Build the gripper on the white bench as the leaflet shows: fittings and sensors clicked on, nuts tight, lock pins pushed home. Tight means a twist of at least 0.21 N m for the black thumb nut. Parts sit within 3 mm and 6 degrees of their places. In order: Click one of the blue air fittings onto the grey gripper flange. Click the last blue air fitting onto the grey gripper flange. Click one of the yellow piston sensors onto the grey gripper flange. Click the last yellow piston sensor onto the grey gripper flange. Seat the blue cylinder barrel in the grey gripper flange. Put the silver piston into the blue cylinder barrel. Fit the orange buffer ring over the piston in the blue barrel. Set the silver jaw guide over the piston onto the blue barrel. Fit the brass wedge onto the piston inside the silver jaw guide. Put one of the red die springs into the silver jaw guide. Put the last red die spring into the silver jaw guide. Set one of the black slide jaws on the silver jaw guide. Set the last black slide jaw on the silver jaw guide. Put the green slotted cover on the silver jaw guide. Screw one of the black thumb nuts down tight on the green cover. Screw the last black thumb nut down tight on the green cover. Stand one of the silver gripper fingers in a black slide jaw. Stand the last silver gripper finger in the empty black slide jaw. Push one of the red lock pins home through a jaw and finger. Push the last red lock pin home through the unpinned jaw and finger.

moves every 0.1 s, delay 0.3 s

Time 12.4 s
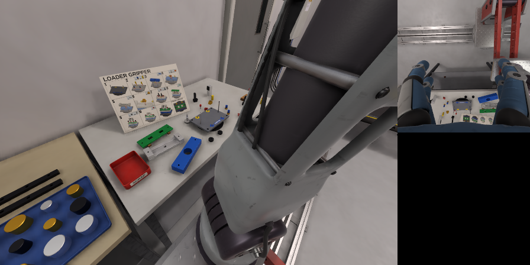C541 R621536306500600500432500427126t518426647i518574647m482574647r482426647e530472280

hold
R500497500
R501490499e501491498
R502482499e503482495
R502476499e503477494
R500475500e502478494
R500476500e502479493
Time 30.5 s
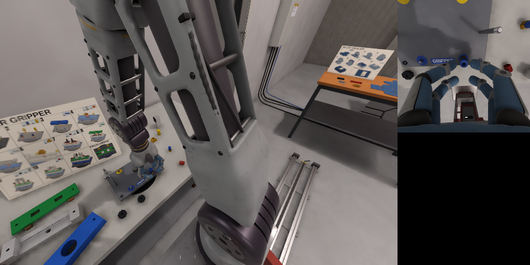C541 R450624330503600502567496574023t518480647i518520646m482518646r482482646e484480302

R516498549499500501500m500501500
R517508550499500501500
R516516548499500501500
R515522545
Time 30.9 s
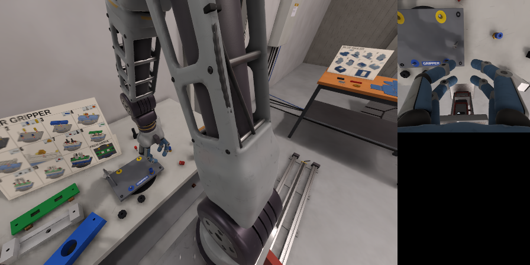C541 R455616345502600501567498574027t518478647i518522646m482521647r482479647e493477302

R512526535500500500500
R507528521
R503522509
R501511503
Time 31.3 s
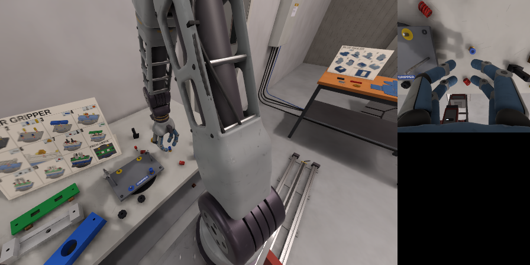C541 R461623365500600499567501574027t518478647i518522646m482521647r482479647e492483317

hold
hold
hold
hold
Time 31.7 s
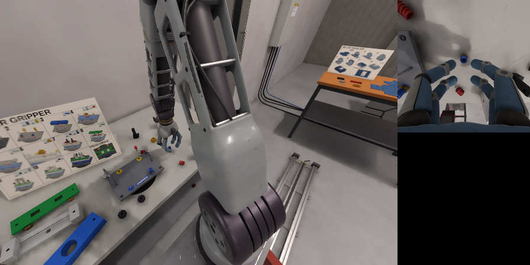C541 R463631369500600499567500574027t518478647i518522646m482521647r482479647e489488326

hold
R500510500
R499519500
R499521500
R500514500500500501500
R500507500
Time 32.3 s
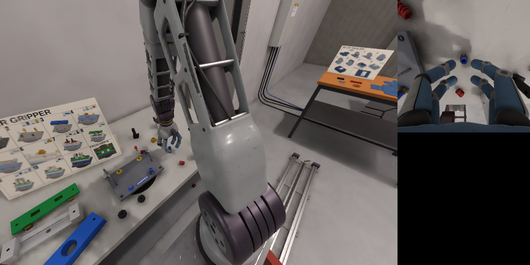C541 R463633369500600499567500574027t518478647i518522646m482521647r482479647e489488327

hold
hold
Rt500502500i500499500m500498500r500502500
Rt500506500i500495500m500494500r500505500
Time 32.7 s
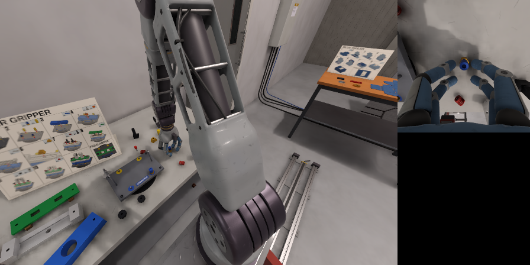C541 R462638369500600499567501574027t518478647i518522646m482521647r482479647e486492331

hold
Rt500506500m500494500r500505500
Rt500506500i500495500m500494500r500505500
Rt500506500i500495500m500494500r500505500
Rt500506500m500494500r500505500
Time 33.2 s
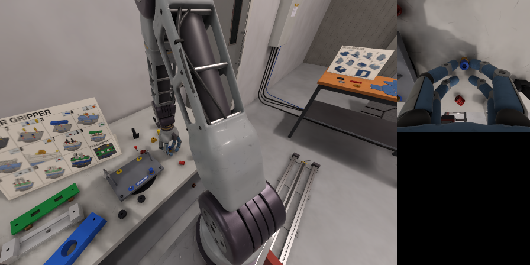C541 R462638369500600499567501574018t518484647i518518646m482517647r482483647e486492331

Rt500500499i500501500m500494500r500506500
R500501500m500494500r500506500
Rm500494500r500506500
Rt500501499i500498499m500498499r500503499
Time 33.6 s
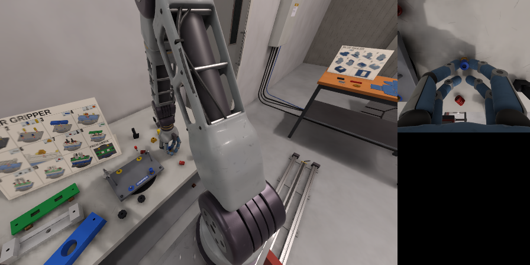C541 R462638369499600499567501574012t518488648i518516647m482510647r482488647e486492331

Rt500505499i500492498m500494497r500506497
Rt500510497i500486495m500488493r500512494
Rt500512495i500482493m500484491r500516492
Rr500515492
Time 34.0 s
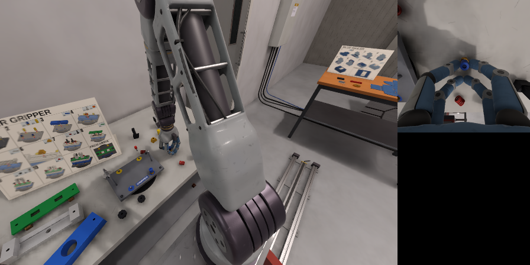C541 R462638369499600499567501574013t518487646i518517647m482506647r482492647e486492331

Rt500512495m500485492
Rt500511495
hold
hold
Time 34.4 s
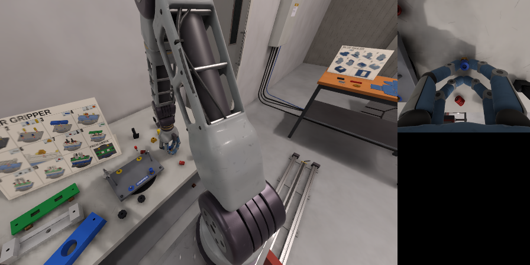C541 R462638369500600499567501574009t518489646i518515646m482505646r482494646e486492331

R499485498t500519490i500471485m500473484r500526484
R497471494t500530481i500458471m500461469r500539470
R492460483t500533478i500454466m500457464r500542465
R486460472m500458463r500542464
R482458464
R481461463i500454466m500458464r500542465
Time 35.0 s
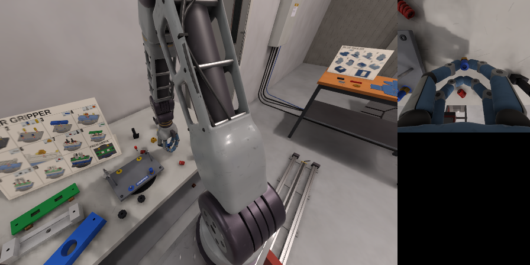C541 R461630367499600499567501574008t518490646i518514646m482504645r482495645e488488326

R480463461
R479469459
R477488456
R475507454500500500500
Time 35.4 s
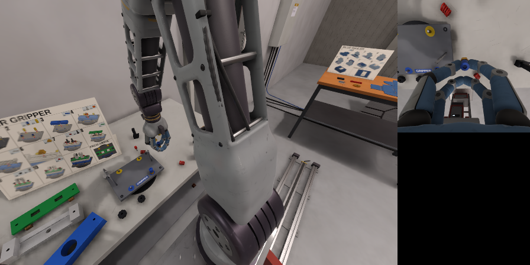C541 R454614352500600500567500574008t518490645i518514646m482504645r482495645e493479308

R475519452
R475520451
R476521452499500500500
R477522456
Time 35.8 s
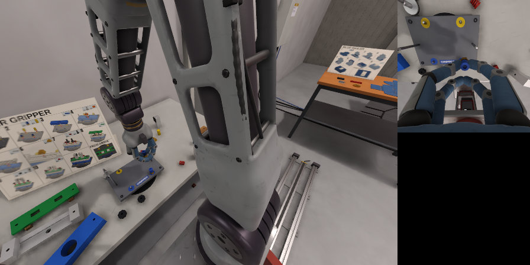C541 R445610334500600501567499574007t518490645i518514646m482504645r482495645e495476296

R484525470
R491525484
R497517494
R498508497
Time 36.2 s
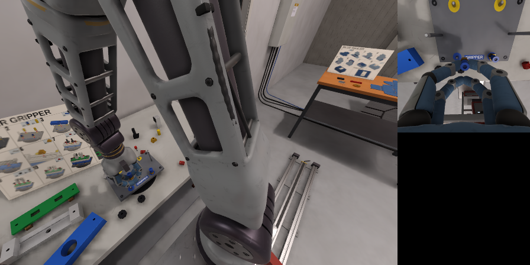C541 R435619315501600501567499574007t518490645i518514646m482504645r482495645e485478293

hold
hold
hold
hold
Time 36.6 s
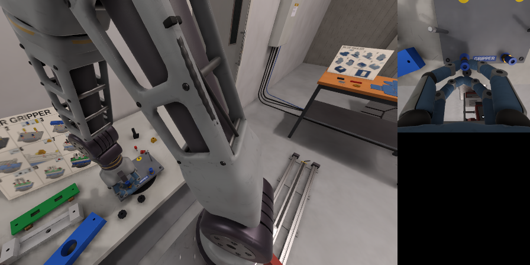C541 R434625312500600500567500574007t518490645i518514646m482504645r482495645e478481294

hold
R500503500501500500500
R500506500502500500500
R500507500
R501506500
R500506500
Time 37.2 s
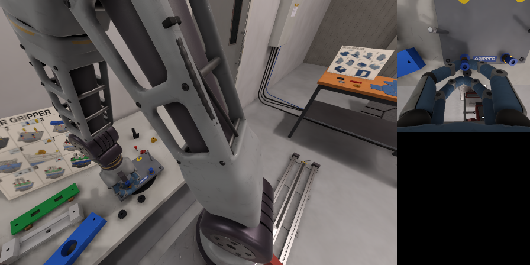C541 R434626312500600500567500574007t518490645i518514646m482504645r482495645e477481294

R500506500
R500508500
R500510500
R500510500
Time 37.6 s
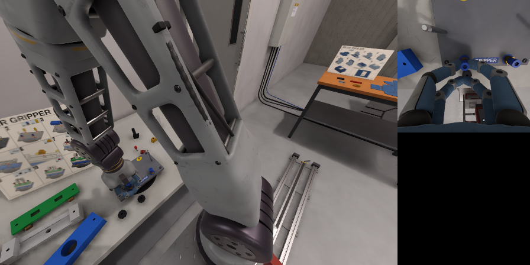C541 R434628312500600502567499574007t518490645i518514646m482504645r482495645e475482294

R500512500
R500511500
hold
hold
